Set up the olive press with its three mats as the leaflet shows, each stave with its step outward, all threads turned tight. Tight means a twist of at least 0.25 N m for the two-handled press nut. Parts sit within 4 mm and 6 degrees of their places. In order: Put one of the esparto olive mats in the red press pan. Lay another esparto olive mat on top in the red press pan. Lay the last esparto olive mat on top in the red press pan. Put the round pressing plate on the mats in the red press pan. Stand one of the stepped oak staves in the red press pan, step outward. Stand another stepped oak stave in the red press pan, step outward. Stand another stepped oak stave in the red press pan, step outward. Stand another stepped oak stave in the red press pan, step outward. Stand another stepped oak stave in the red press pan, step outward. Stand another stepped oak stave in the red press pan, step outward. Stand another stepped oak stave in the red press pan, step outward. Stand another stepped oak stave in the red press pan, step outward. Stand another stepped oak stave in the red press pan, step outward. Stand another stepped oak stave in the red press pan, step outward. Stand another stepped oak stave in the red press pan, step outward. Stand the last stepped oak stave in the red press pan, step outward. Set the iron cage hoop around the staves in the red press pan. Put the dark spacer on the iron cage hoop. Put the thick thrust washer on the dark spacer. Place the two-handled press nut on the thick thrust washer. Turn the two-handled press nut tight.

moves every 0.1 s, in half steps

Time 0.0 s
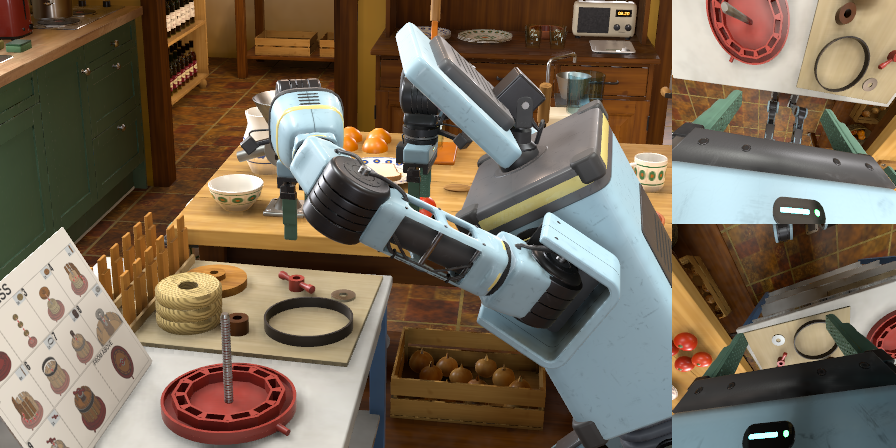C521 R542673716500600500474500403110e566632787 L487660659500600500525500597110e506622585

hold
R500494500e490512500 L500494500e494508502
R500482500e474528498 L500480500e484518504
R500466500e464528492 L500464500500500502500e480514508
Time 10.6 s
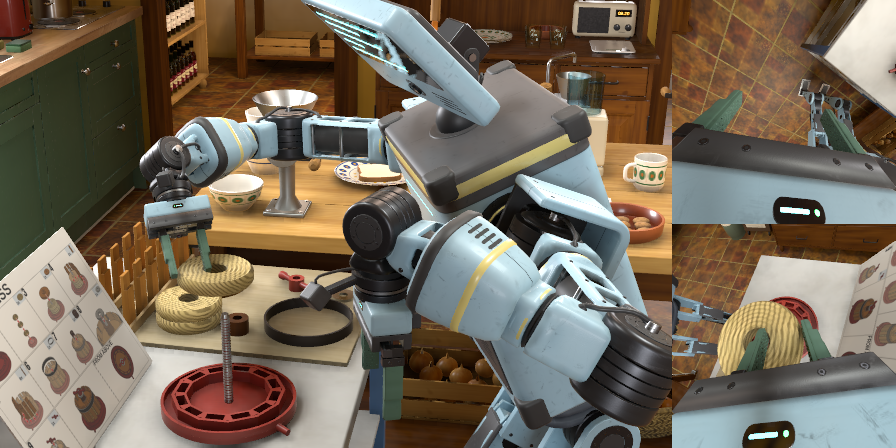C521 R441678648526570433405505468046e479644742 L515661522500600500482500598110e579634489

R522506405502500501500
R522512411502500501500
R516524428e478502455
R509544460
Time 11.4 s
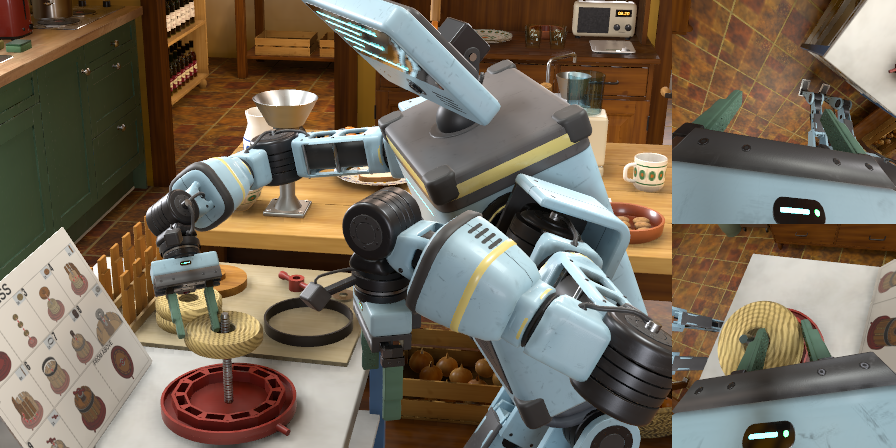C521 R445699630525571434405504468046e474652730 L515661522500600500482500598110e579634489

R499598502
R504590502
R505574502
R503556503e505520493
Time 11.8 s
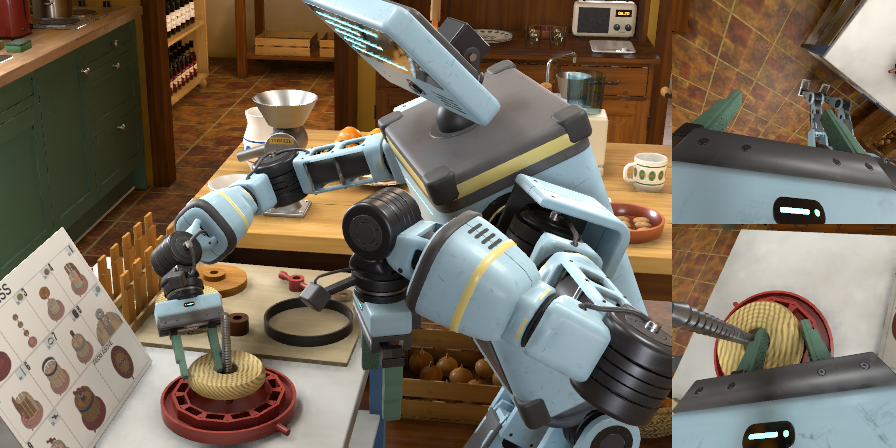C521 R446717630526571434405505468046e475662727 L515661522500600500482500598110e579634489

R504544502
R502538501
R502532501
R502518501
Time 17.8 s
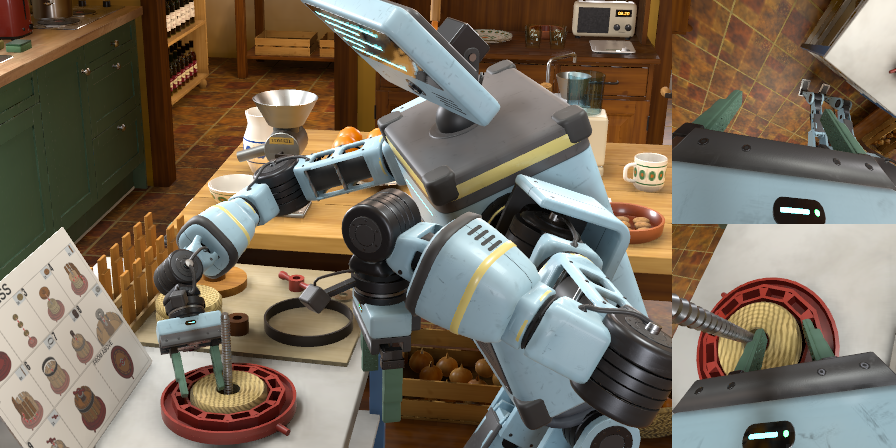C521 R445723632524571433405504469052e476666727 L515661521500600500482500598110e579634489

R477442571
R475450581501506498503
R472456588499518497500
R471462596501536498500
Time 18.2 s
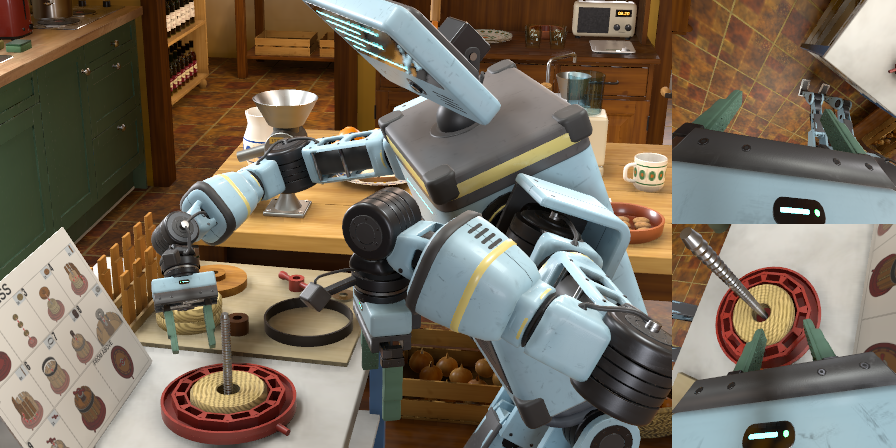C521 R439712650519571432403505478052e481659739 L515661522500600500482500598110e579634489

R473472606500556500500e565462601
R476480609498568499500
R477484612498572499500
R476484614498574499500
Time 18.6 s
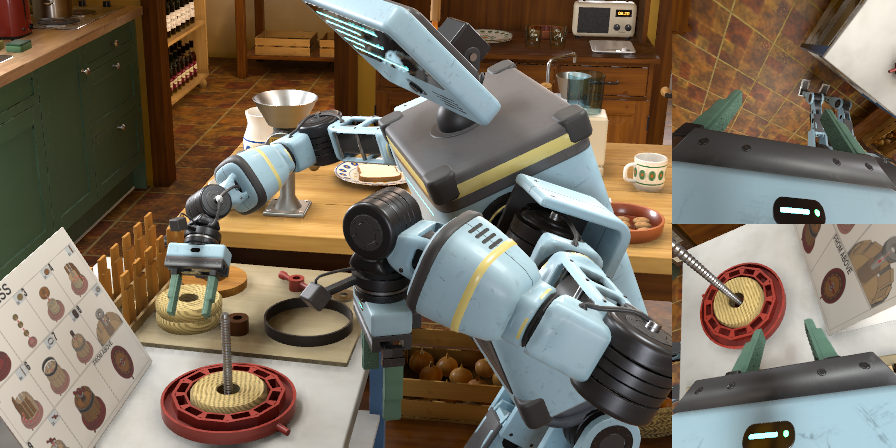C521 R434708674483571431404504528055e496651759 L515661522500600500482500598110e579634489

R476486614498574499500
R478486613498572499500
R481486607498568499500
R482486604498564499500
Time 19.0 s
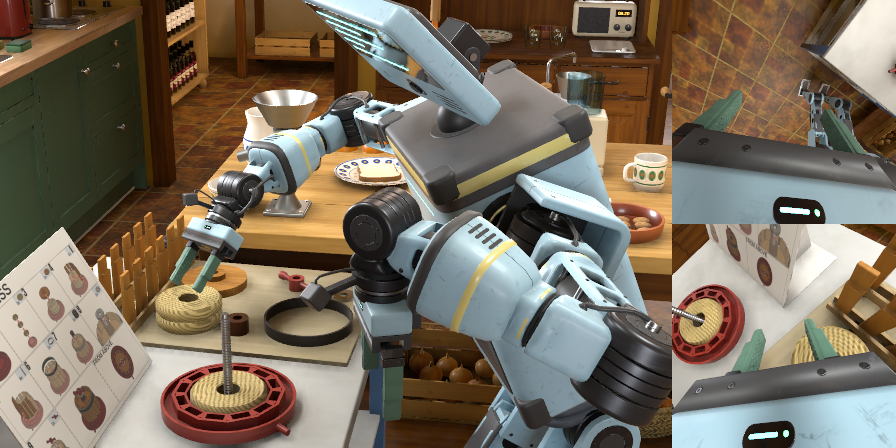C521 R429705698451570448431505572055e512645771 L515661522500600500482500598110e579634489

R482488604500564500500
R482490604500564500500
R485500598500560500500
R487514588500554500500
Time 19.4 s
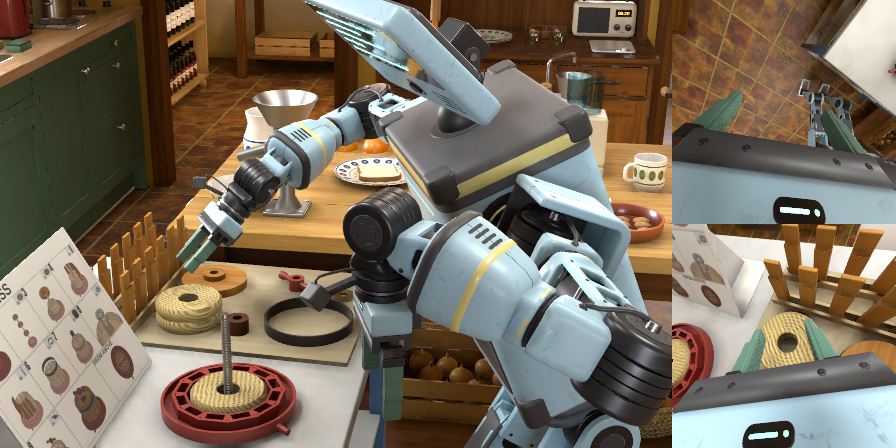C521 R426704719433570475469504595055e522642775 L515661522500600500482500598110e579634489

R491532560500536500500
R495542526500518500500
R499532508
hold
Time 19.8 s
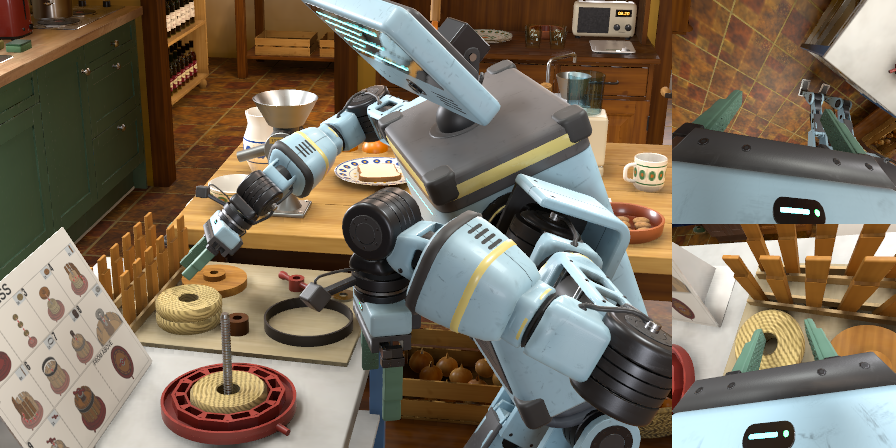C521 R425710725430569483481504598055e522643775 L515661522500600500482500598110e579634489

hold
hold
R497522501
R495542502
R497550501498500499500
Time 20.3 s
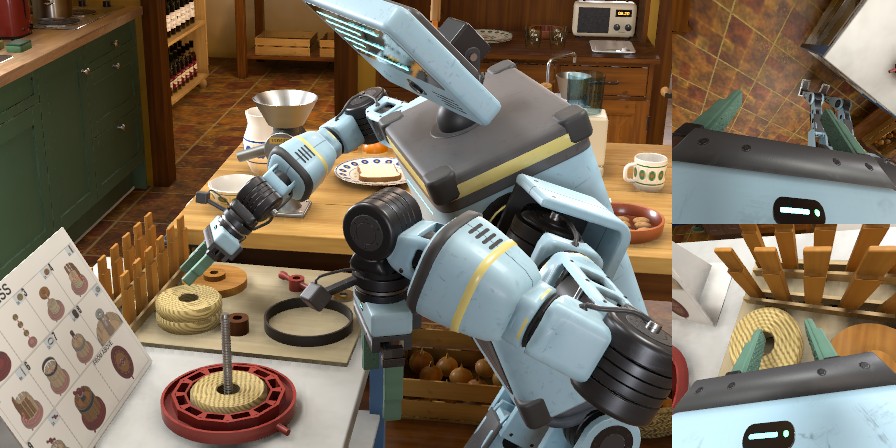C521 R425715725430569483481504598055e520644774 L515661522500600500482500598110e579634489

R497540501
R500526500
hold
hold
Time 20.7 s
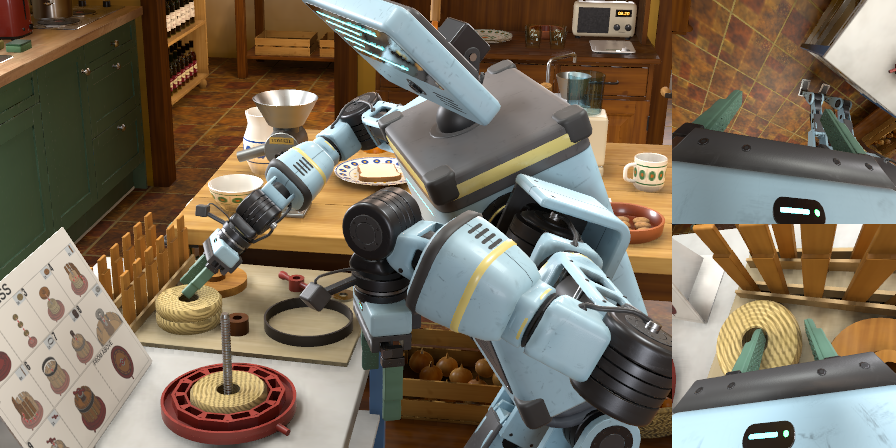C521 R425720725430569483481505598055e519646774 L515661522500600500482500598110e579634489

R500500500500500500460
R500500500500500500460
R500500500500500500460
R502500501500500500490
R502500501500500500490
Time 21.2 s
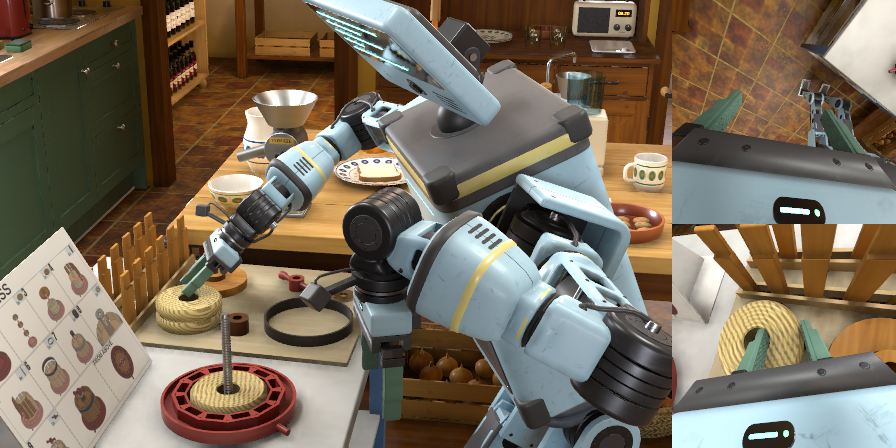C521 R425720725430569483481505598046e519646774 L515661522500600500482500598110e579634489

R500500500502500501490
hold
hold
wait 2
R500484500
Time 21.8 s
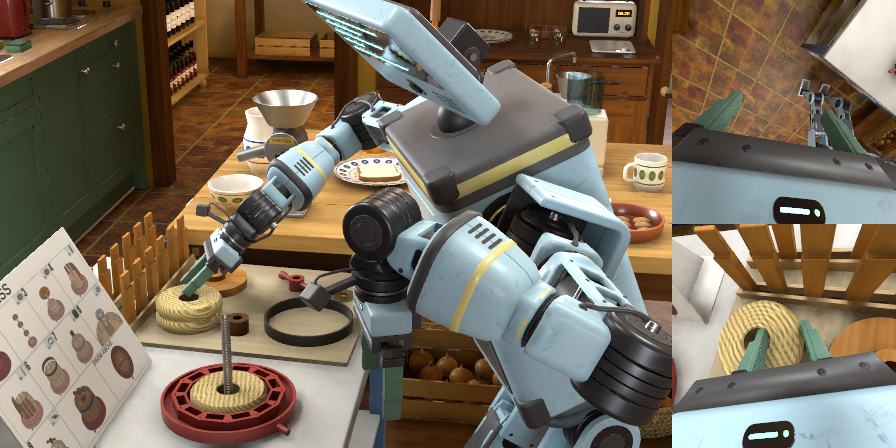C521 R425720725430569483482505598046e519646774 L515661522500600500482500598110e579634489

R500466500
R499446497500498500490
R501432492500494500490
R506428466500480500490
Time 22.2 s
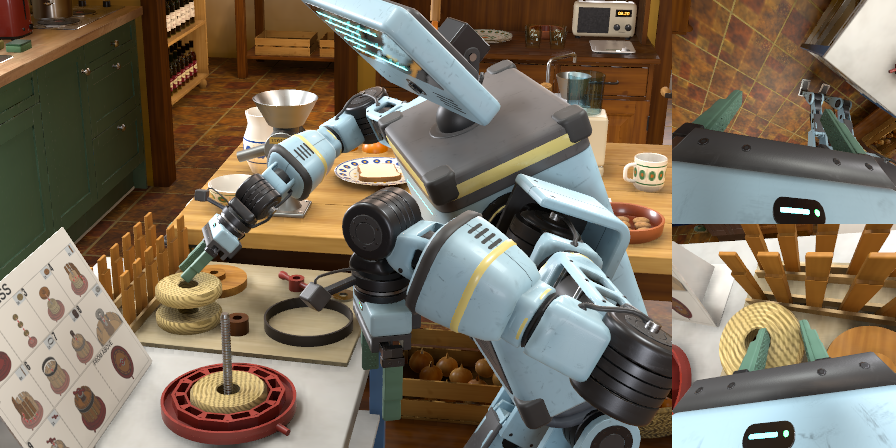C521 R425710725430569482479504598043e522643775 L515661522500600500482500598110e579634489

R512436438500462500500
R518446414499448502500
R523452403499440502500
R526456398499436502500e468498488
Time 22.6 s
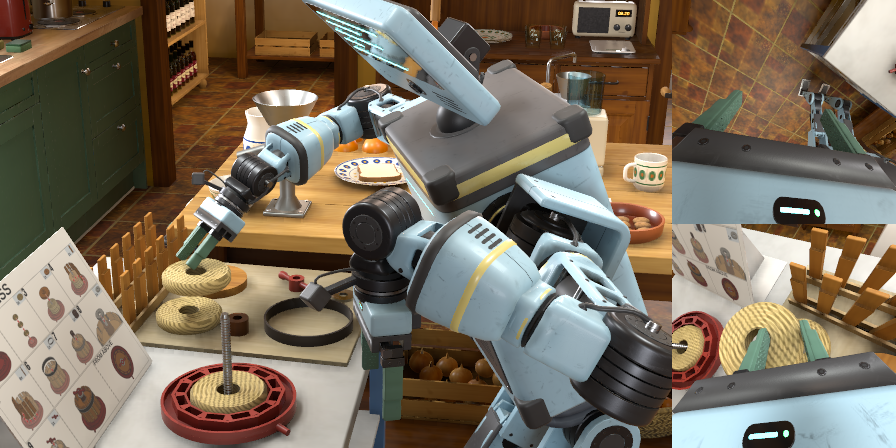C521 R429698708441570459447504585043e521642775 L515661522500600500482500598110e579634489

R526458398497436501500e459496484
R526458398498434499500
R529460399500434500500
R529458399500436500500
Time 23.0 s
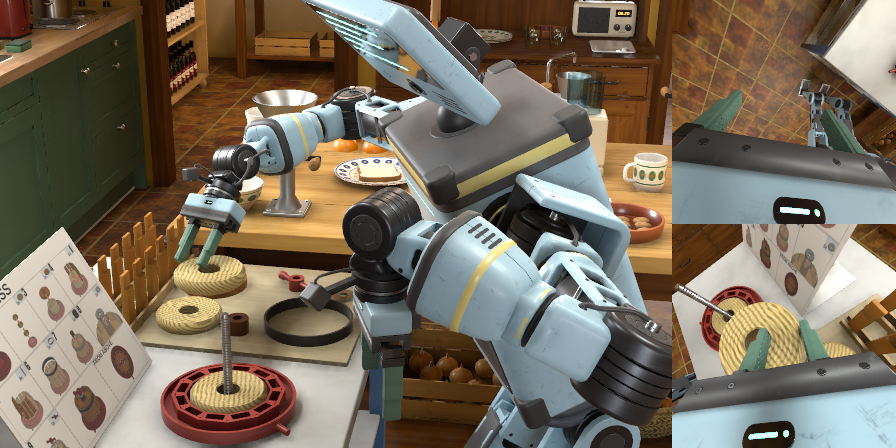C521 R435690686467570436413505550043e511642770 L515661522500600500482500598110e579634489

R530458402500436500500
R529460406500438500500
R528462412498440499500e428502446
R525468428498450499500e438498448
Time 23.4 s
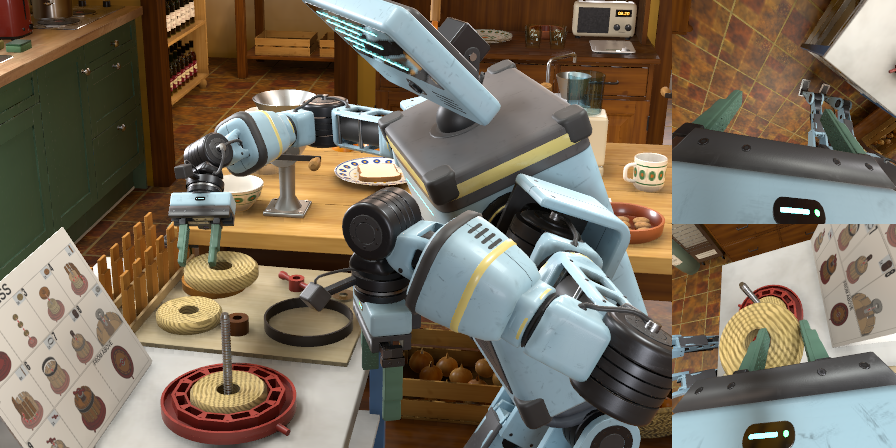C521 R441681666500570428400505505043e495643760 L515661522500600500482500598110e579634489

R519476447500464500500e453498457
R510486474500482500500e476500476
R503496493e492500492
R500500500498500499500
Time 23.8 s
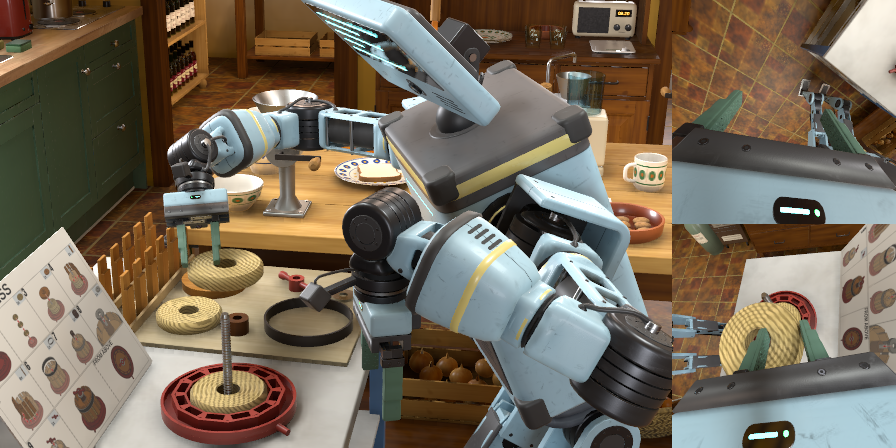C521 R443678659512570429401505488043e489643754 L515661522500600500482500598110e579634489

hold
hold
R501500472
R504500443500500500500
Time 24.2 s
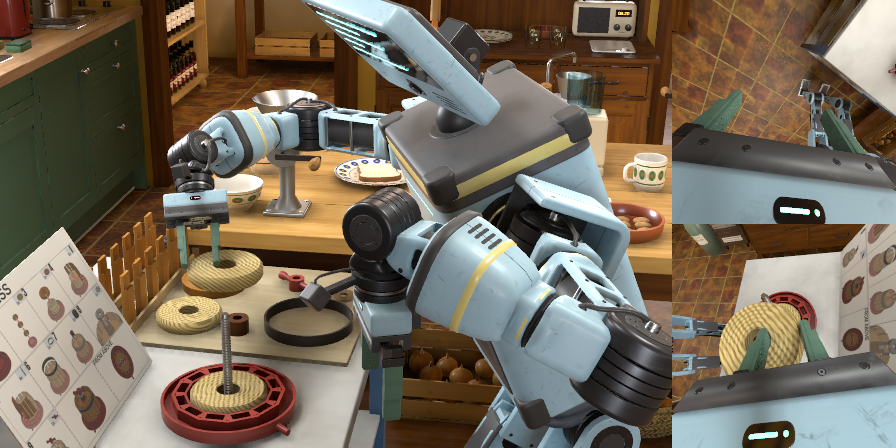C521 R443678657512569429401505489043e488643753 L515661522500600500482500598110e579634489

R504500417
R504502403
R504510408e457498439
R502518422499500502500
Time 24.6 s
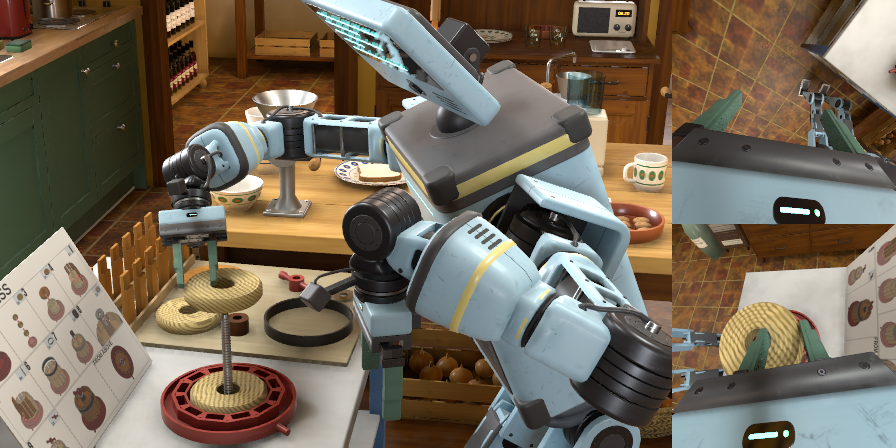C521 R444680638512569429401505488043e479644741 L515661522500600500482500598110e579634489

R500536456
R500558485500500500500
R499572502
R501578503
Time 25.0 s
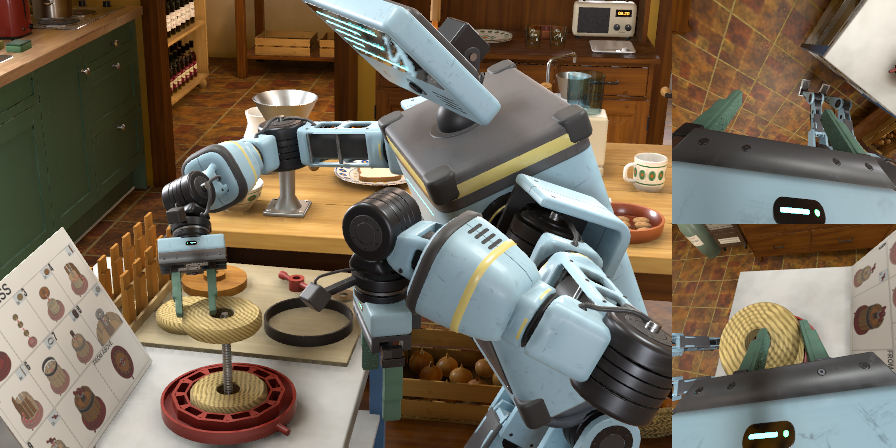C521 R444691632511569429401504488043e477649737 L515661522500600500482500598110e579634489

R501586503
R502594501
R502586501e504536491
R504572502
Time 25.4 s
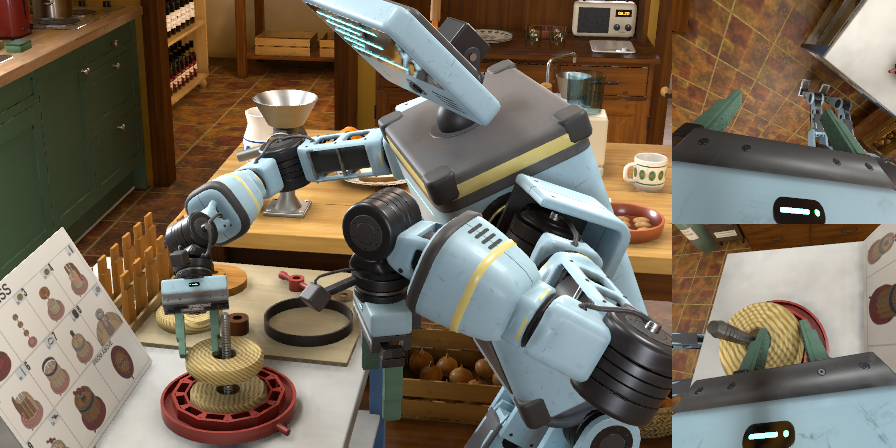C521 R444710632511569429401504488043e478658735 L515661522500600500482500598110e579634489

R504552502
R505540502
R504522502
hold
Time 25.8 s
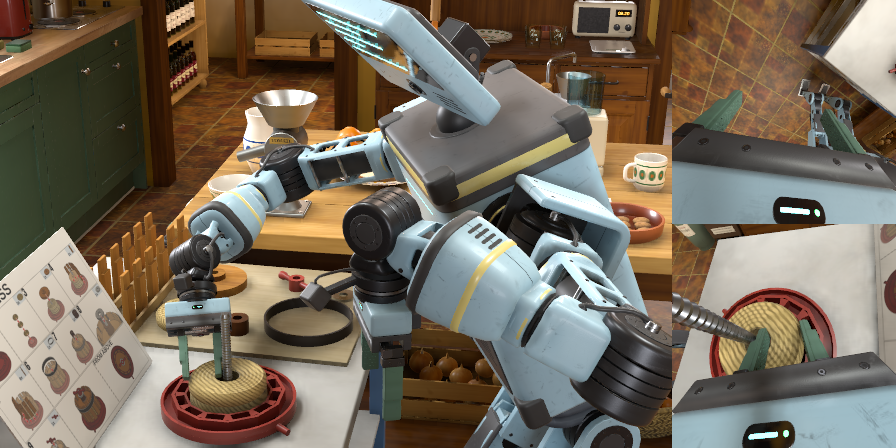C521 R445719632511569429401504488043e479662734 L515661522500600500482500598110e579634489

hold
R500502500500500500510
R500502500500500500505
hold
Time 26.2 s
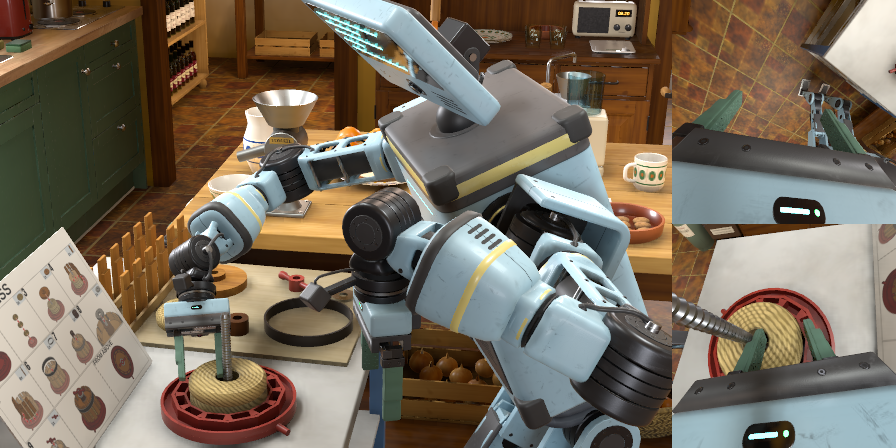C521 R445719632511569429401504488052e479662734 L515661522500600500482500598110e579634489

hold
R504502500
hold
R499490508
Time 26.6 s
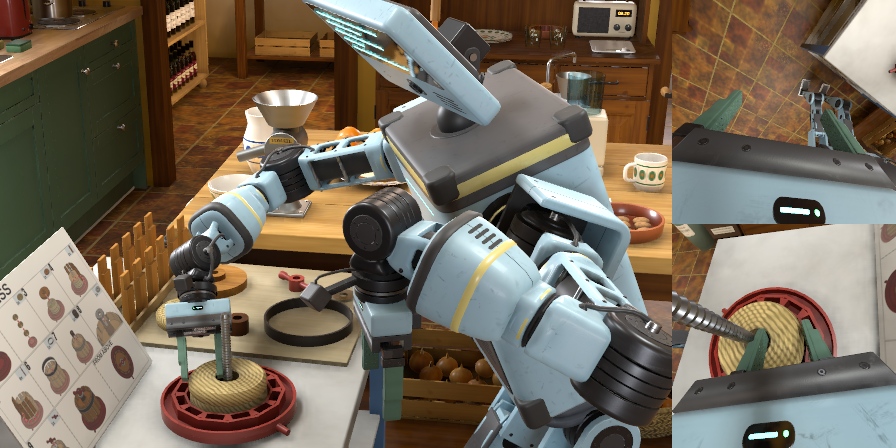C521 R445719632511569429401504488048e479662734 L515661522500600500482500598110e579634489

R494474524
R491460546
R490452568
R484452585500510500508
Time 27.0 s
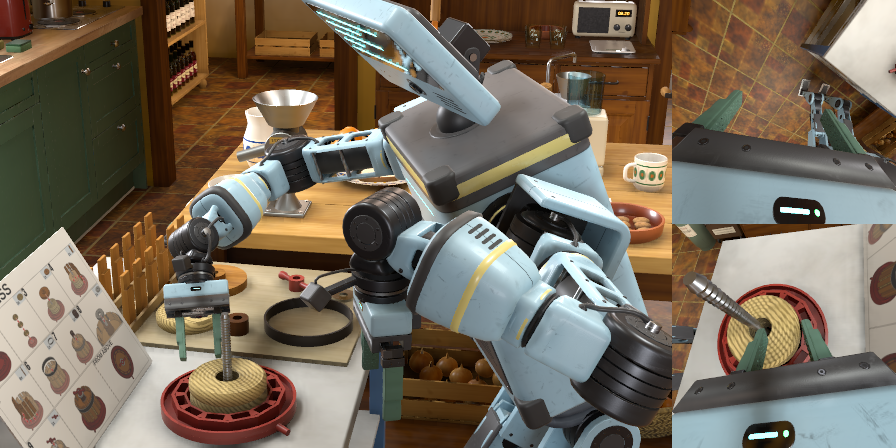C521 R444712641511569429401504488048e482658741 L515661522500600500482500598110e579634489

R480460600500524500500
R475476611500542500500e564464583
R471492620501560498500e576462584
R466500625499572497500e583466578
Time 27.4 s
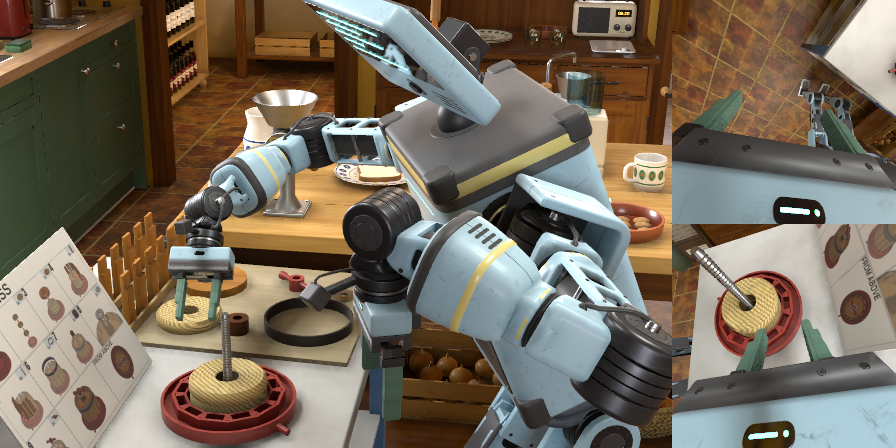C521 R438706665489570429402504518048e495651758 L515661522500600500482500598110e579634489

R468504628498576499500e586468569
R468504626498574499500
R471502620498570499500
R473508615499568497500
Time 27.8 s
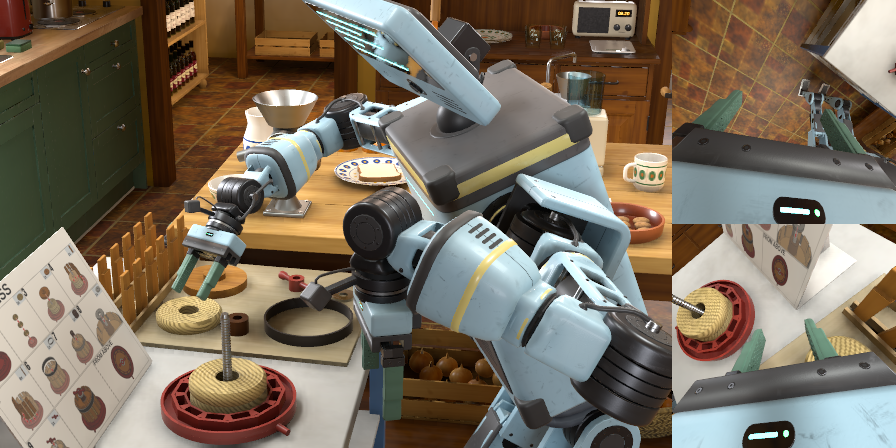C521 R432707692454569444425505567056e511645771 L515661522499600500482500598110e579634489

R473506615501566498500
R475508616500566500500e545498518
R477516610500562500500e534502513
R483528597498556499500e517504505
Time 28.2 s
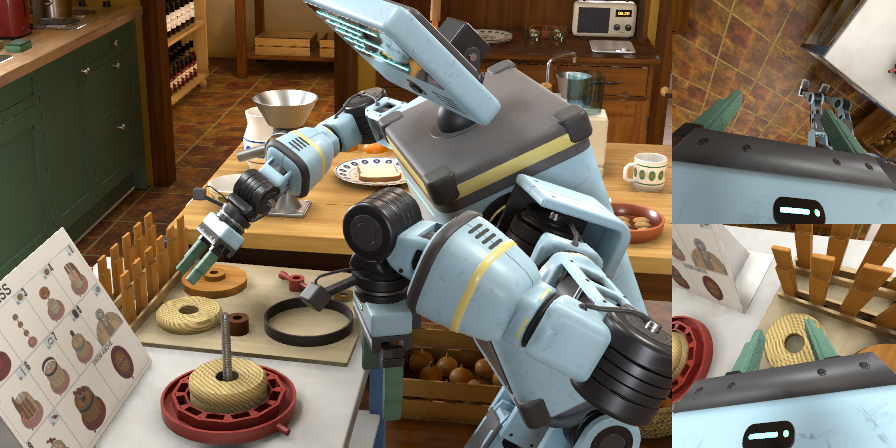C521 R427709716434569471464505593056e521644775 L515661522500600500482500598110e579634489

R486538566500538500500
R493548532500518500500
R498536510501506498500
R501514503
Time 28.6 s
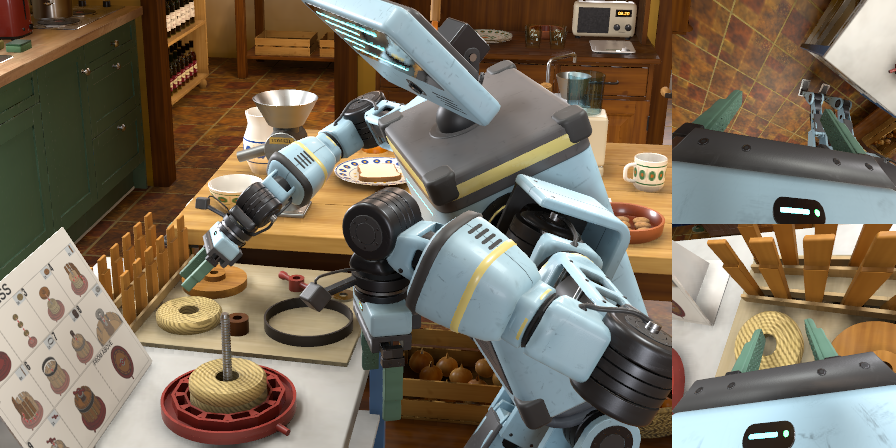C521 R425717725430569483481505598056e520646774 L515661522500600500482500598110e579634489

hold
hold
R498522499
R498542499
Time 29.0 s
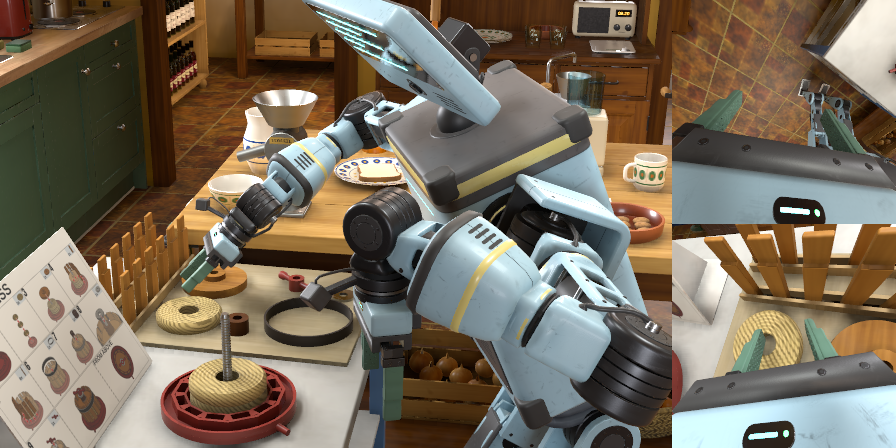C521 R425718725430570484482505598056e520647774 L515661522499600500482500598110e579634489

R499548497
R500540500
R500524500
hold
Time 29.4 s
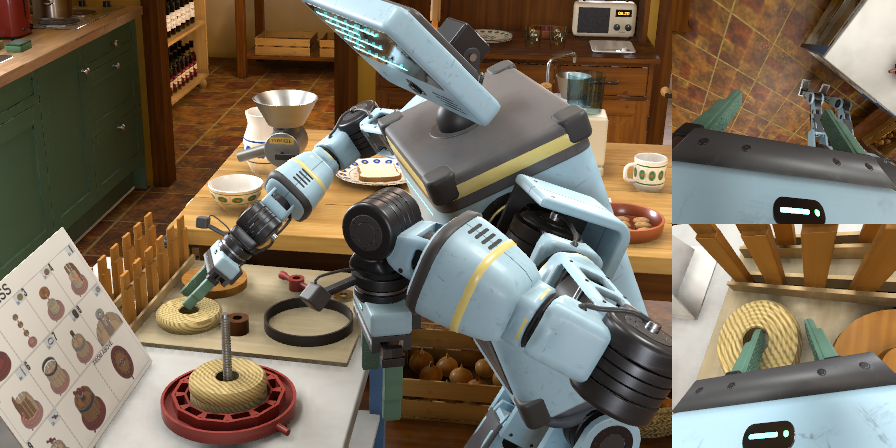C521 R425727725430570483482505598056e518651773 L515661522500600500482500598110e579634489

R500500500
R500500500500502500460
R500500500500502500460
R500500500500500500460
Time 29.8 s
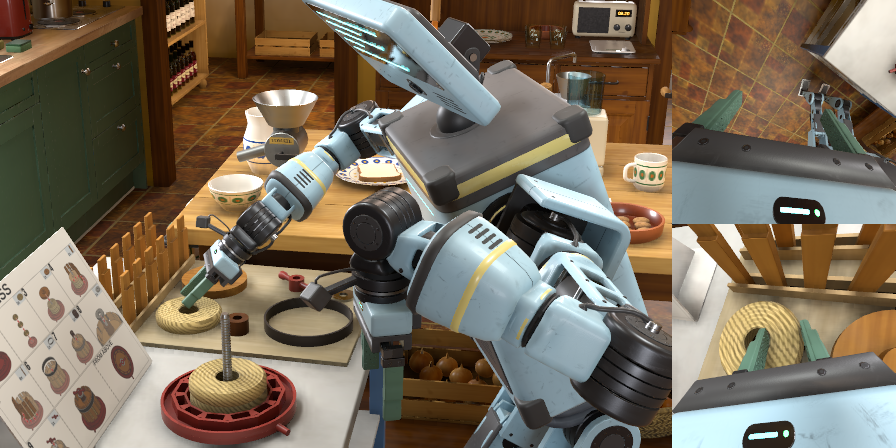C521 R425726725430569484482505598044e518651772 L515661522500600500482500598110e579634489

R502504501500500500490
R500504500500500500490
R500504500500500500490
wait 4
R500488500
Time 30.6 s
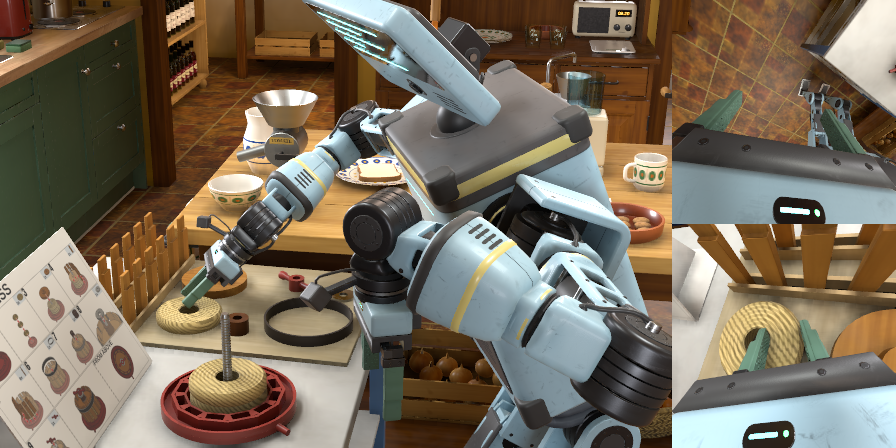C521 R424726725429569484482505598043e518651773 L515661522500600500482500598110e579634489

R500470500
R499444497500498500500
R502430490500494500500
R506424466497480501500
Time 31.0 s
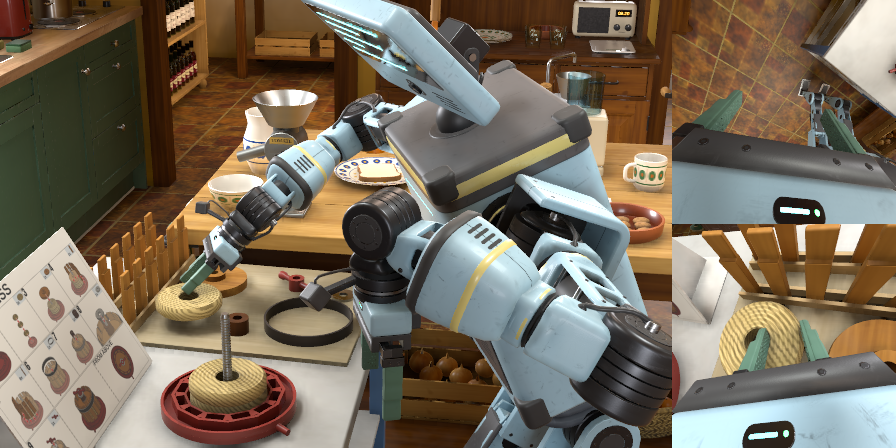C521 R425716724430570483480504598043e520647774 L515661522500600500482500598110e579634489

R513430440497464501500
R518440420499450502500
R522446407499442502500
R523448399499436502500
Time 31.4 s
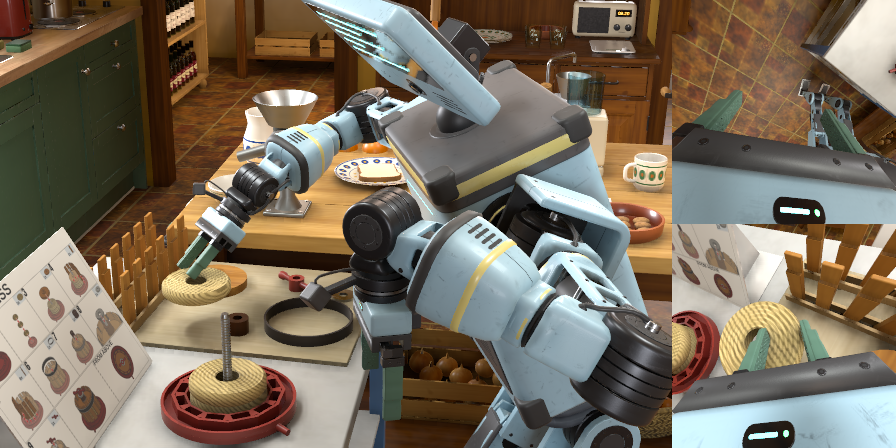C521 R429703708440570461449505586043e520644774 L515661522500600500482500598110e579634489

R525450399500436500500
R527450400500436500500
R527448398499434502500e446510474
R530448397497434501500e437510465
